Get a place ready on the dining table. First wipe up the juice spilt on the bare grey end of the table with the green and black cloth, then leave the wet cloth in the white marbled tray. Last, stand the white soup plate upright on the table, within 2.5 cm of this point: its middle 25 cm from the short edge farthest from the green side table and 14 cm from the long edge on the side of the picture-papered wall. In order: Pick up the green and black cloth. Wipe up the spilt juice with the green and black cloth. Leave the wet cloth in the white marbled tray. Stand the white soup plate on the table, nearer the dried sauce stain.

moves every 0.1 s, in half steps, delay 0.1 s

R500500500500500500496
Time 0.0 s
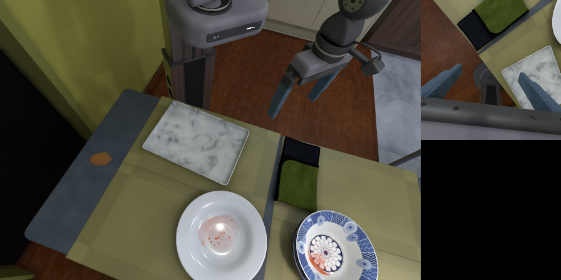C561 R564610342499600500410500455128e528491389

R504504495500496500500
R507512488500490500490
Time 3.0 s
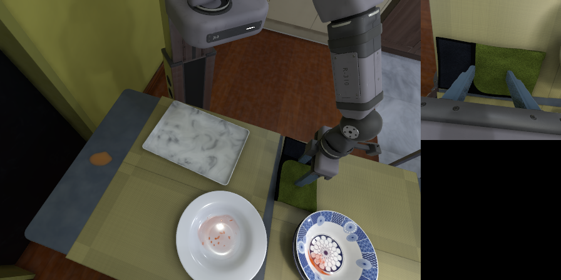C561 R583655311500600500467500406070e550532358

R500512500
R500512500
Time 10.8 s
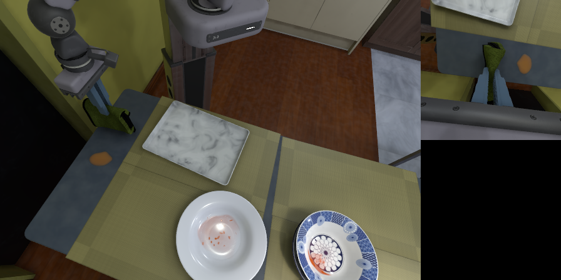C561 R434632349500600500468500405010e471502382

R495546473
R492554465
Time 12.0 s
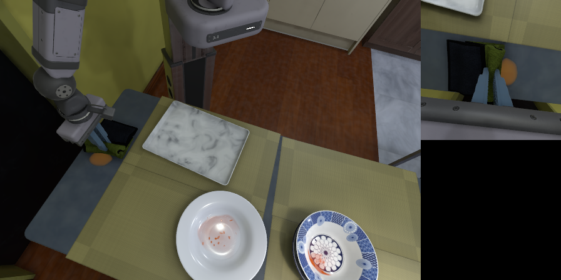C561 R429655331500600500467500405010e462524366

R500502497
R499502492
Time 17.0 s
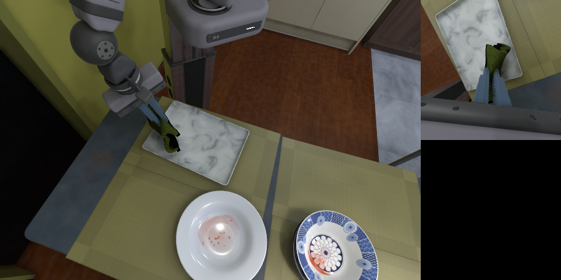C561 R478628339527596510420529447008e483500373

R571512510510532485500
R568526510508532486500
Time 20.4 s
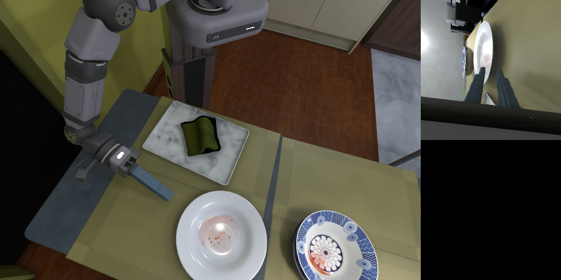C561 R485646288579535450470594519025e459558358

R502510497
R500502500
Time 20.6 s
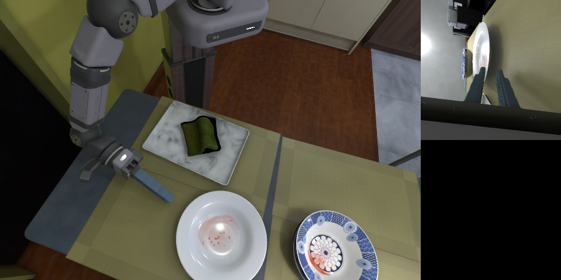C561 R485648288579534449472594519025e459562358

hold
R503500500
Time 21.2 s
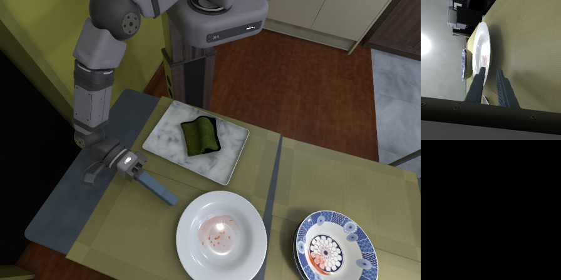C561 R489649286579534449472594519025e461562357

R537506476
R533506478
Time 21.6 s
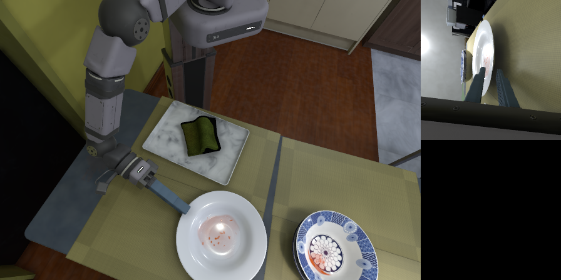C561 R496650280579535449471594519025e465562353

R521504486
R512502491
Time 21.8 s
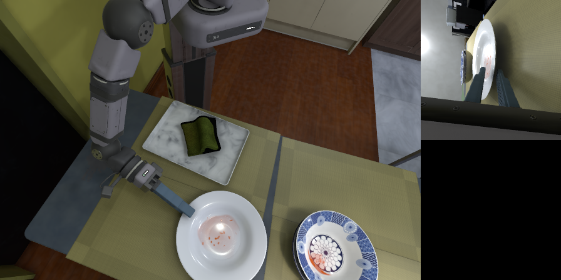C561 R499651279579535449471594519025e467563352

hold
hold
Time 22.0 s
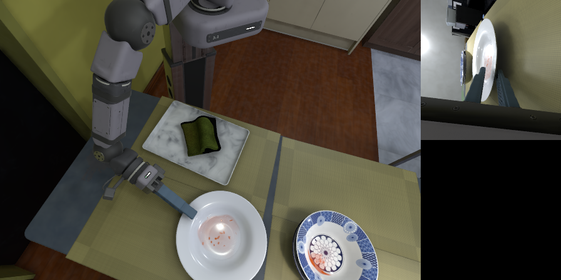C561 R500651278578535449471594519025e468563351

R500500500500500500475
hold
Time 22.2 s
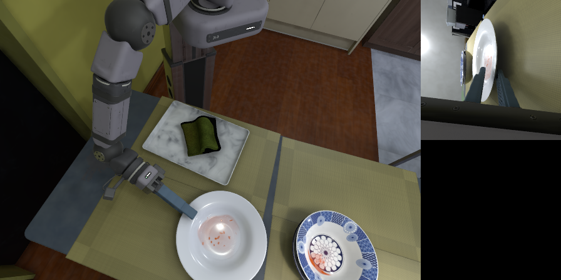C561 R500651278578535449471594519023e468563351

R500500500
hold
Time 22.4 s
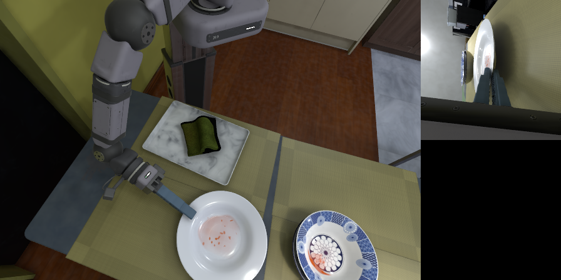C561 R500650278579534448471594518006e468563351

R500502500
R500492500500500500500
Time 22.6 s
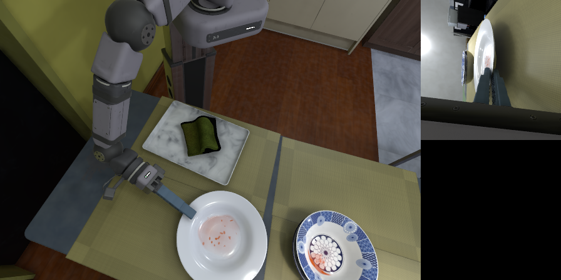C561 R500650278579533448472594518006e468564351

R500480500498500496500
R500470500496500492500
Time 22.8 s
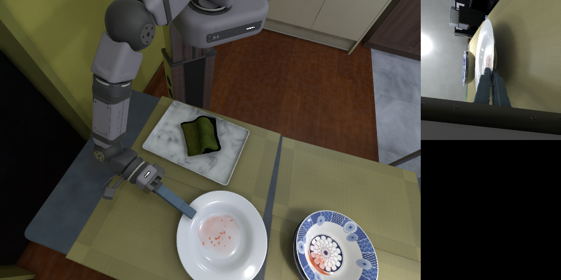C561 R500649278579532448473595517005e468564351

R500466500495500491500
R501462498493500492500
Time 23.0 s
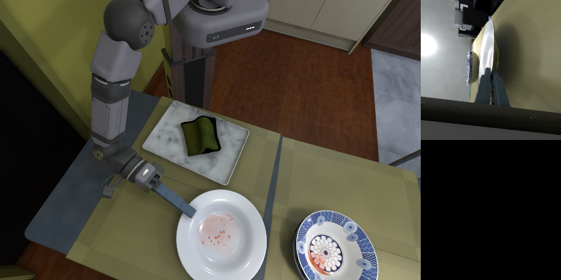C561 R500647278580528447476596516004e468563352

R500468500493500492500
R500478500495500493500
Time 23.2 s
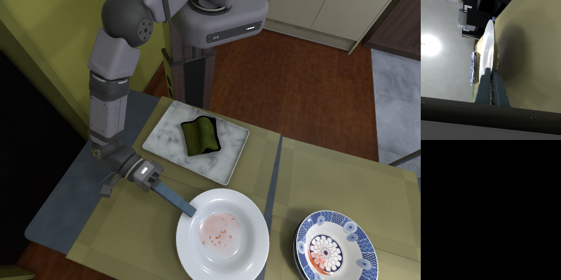C561 R501643278581526447478597514004e467562352

hold
R500496500497500495500
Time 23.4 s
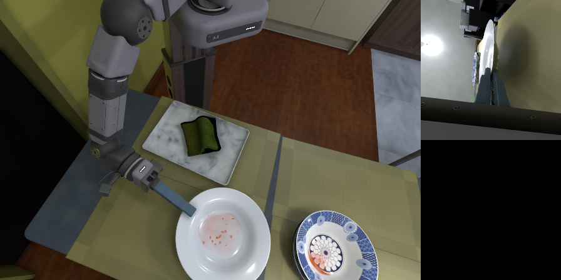C561 R500641278581525447479597513004e467561352

hold
hold
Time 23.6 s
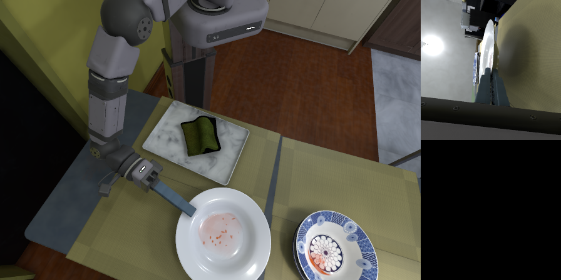C561 R501641278581524447480597513004e467561352

R485496506498504496500
R468496515498506496500
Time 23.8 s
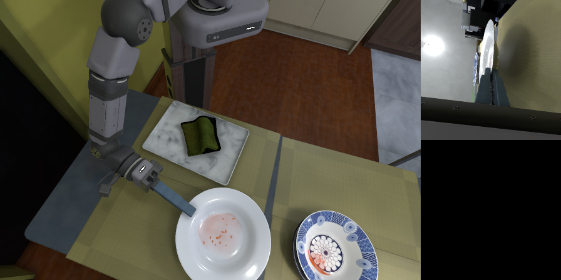C561 R500641278581524446480597513004e467561352

R447496522497510498500
R436498526497512498500
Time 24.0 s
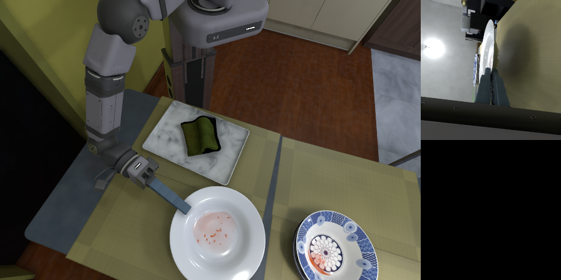C561 R496641280579523444481597513004e465561353

R424498532498516496500
R413498536498516496500
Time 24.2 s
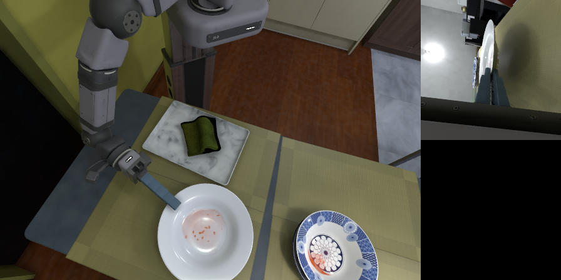C561 R489641283576523440482597514004e462560356

R407498537498518499500
R409498538498518499500
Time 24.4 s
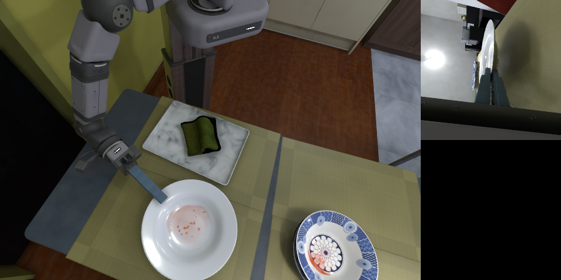C561 R481642286574523436483597515004e457560360

R412498537498518499500
R413498536498516496500
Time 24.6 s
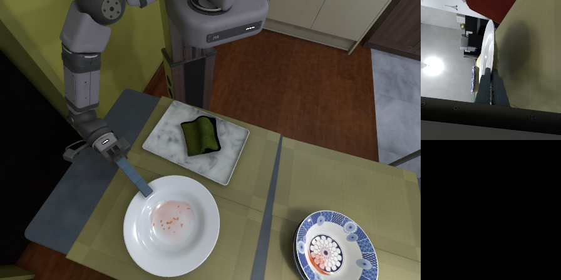C561 R469642291568524430483597517004e452559364

R421500532497516498500
R434504529498514499500
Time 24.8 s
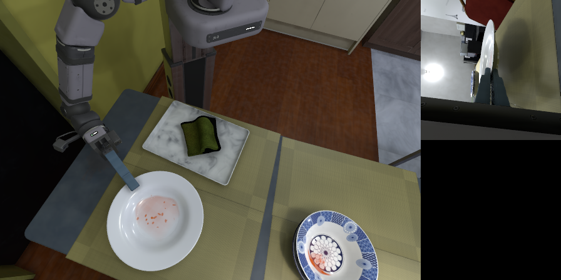C561 R460642294564523426485597518004e448560369

R451512520502510501500
R466518514503506502500
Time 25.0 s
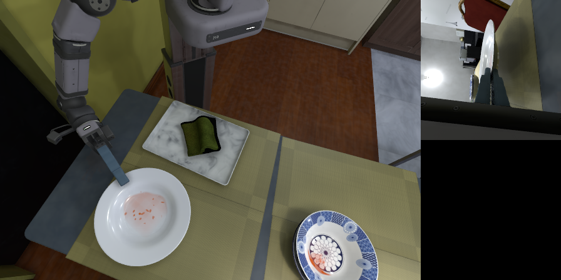C561 R453643297560525424485597520004e446560373

R481522508503504502500
R488522506503502502500
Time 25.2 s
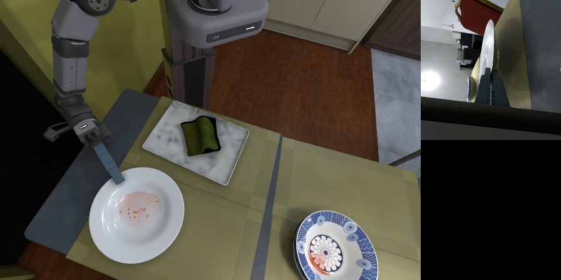C561 R450645298558527423484596522004e445561375

R492522504505500504500
R495522503505500504500
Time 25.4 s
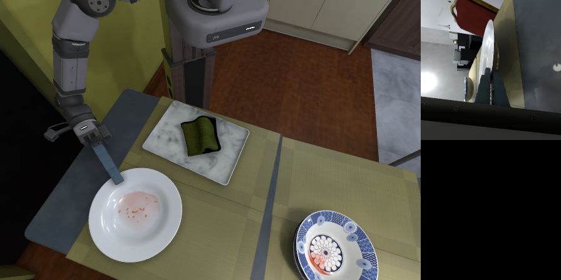C561 R449647299557529423483596524004e445562375

R495524503506502505500
R496520502508502506500
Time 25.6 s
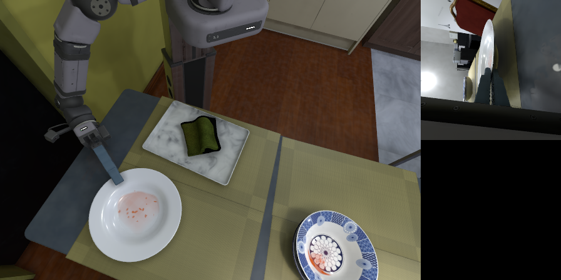C561 R449649299557529423482596524005e445564375

hold
hold
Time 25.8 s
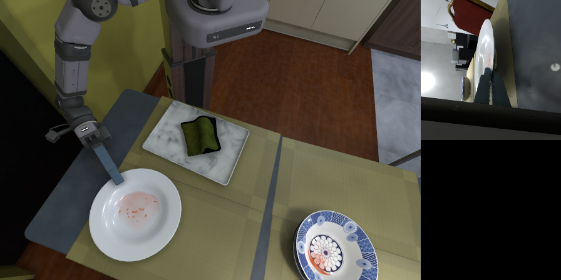C561 R448651300557531424481595525006e445565375

hold
R500498500497500498500
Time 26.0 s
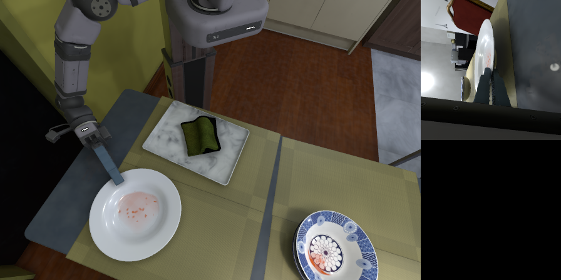C561 R448651300557531424481595525006e445565375

hold
R500502500
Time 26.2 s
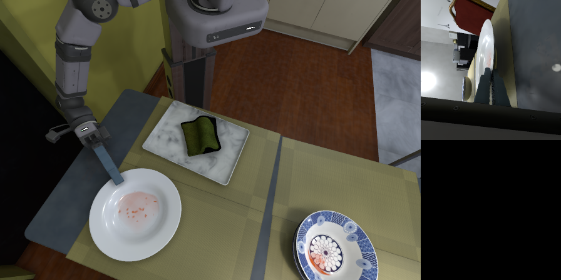C561 R448650300557528423483596522005e444566376

hold
hold
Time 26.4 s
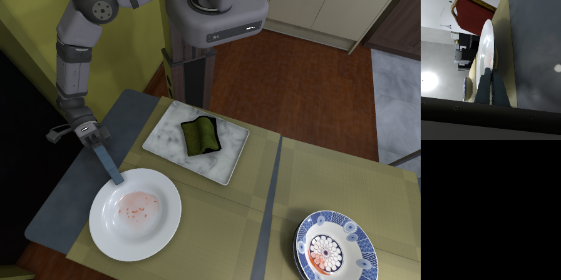C561 R449650300557528423483596522005e444567376

R500504500506500505519
hold
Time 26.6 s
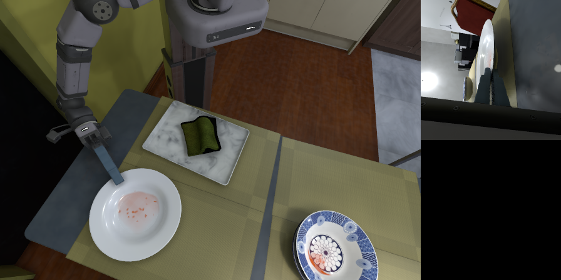C561 R449650300557528423483596522005e444567376

R498500499
hold
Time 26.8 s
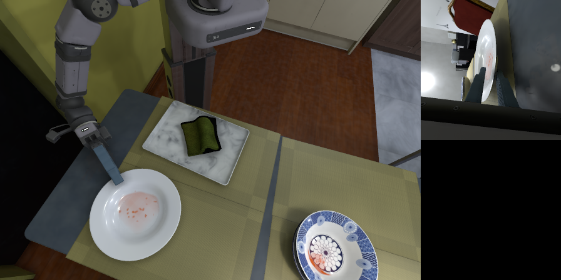C561 R448651300557530424482595524024e444565376

R498500503502500501500
R488500516506500505500
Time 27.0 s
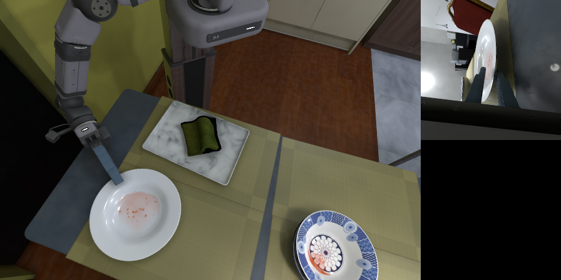C561 R448651300557531424481595525024e444565376

R475498531506500505500
R467492542
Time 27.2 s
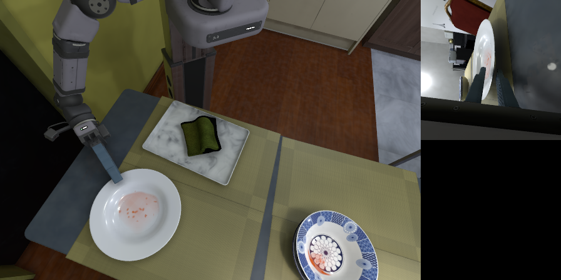C561 R447651302556534425479594527024e444563376

R466484547
R468460541
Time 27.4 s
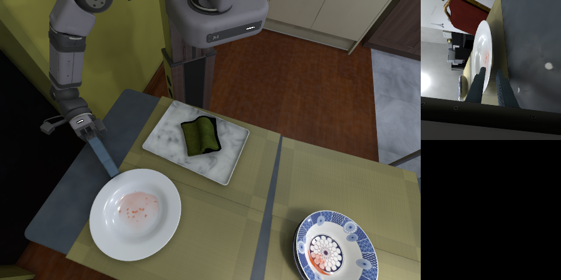C561 R443650307556534425479594527024e442562379

R477438533
R482420526
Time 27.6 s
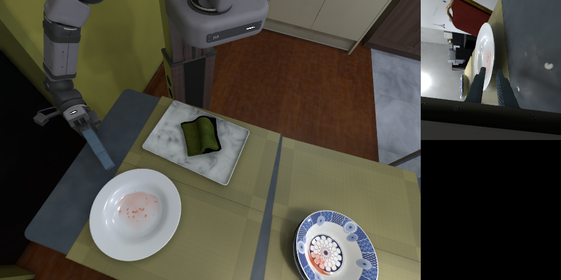C561 R440644311556534425479594527024e441559382

R485414522
R489426517
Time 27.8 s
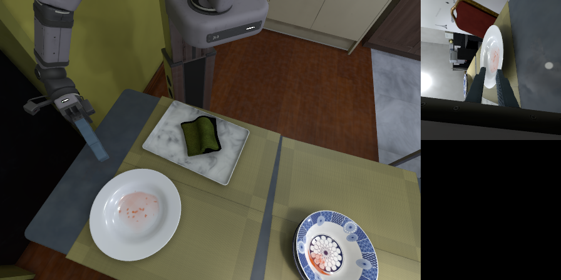C561 R438636313556535424479594528024e440551384

R493448512
R496474505
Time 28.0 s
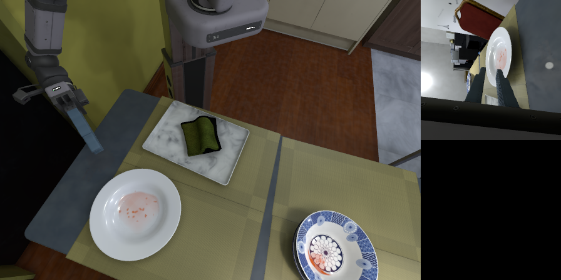C561 R437628315556535425479594528024e440544386

hold
hold
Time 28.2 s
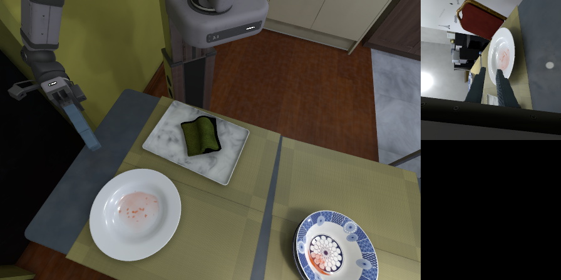C561 R436626315556535425479594528024e441541387

R500502500500500500500
hold
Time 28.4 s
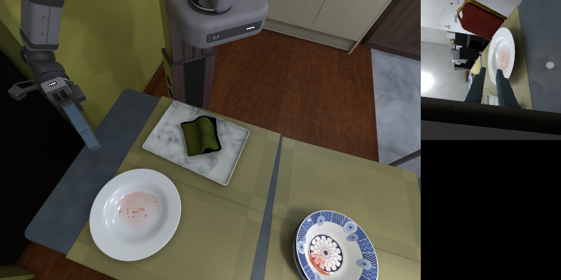C561 R436626315556534425479594527024e441542386

hold
hold
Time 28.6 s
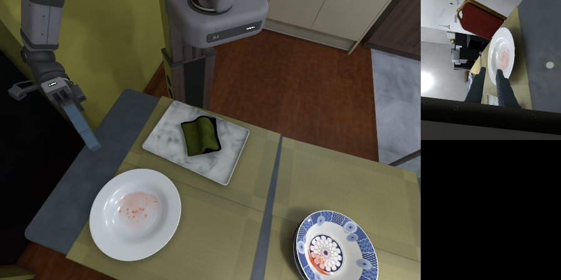C561 R436626315556535425479594528024e441542386

hold
hold
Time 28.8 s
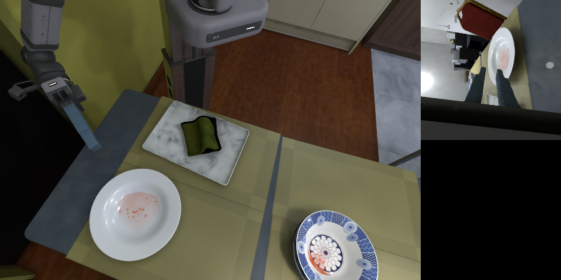C561 R436626315556535425479594528024e441542387

hold
hold
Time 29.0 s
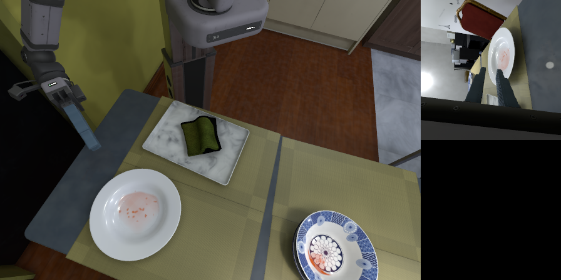C561 R436626315556535425479594528024e441542387

hold
hold
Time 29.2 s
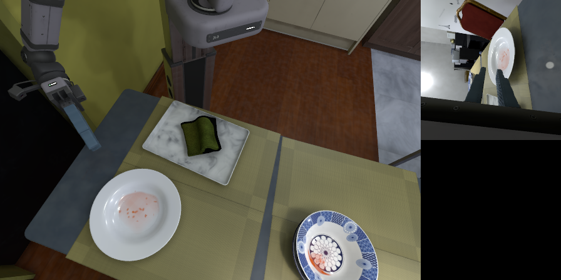C561 R436627315556535425479594528024e441542387

hold
hold
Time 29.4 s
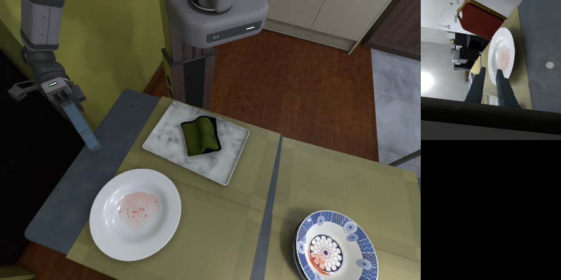C561 R436627315556535425479594528024e441542387

hold
hold
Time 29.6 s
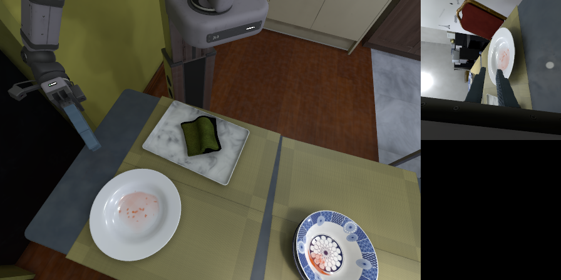C561 R436627315556535425479594528024e441542387

done
